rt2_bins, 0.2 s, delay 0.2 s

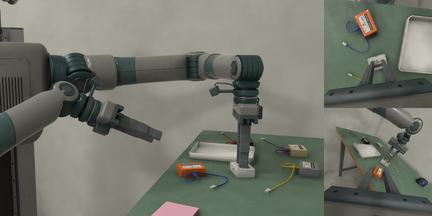R 353 377 111, 16 89 -42, 94 -1 34, 39. L 455 606 38, 0 0 -100, -85 52 0, 29. Camera 1159 -20 323, -88 46 -15, 46 89 1

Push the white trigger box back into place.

0 128 128 128 128 128 128 177 129 131 158 127 128 128 178
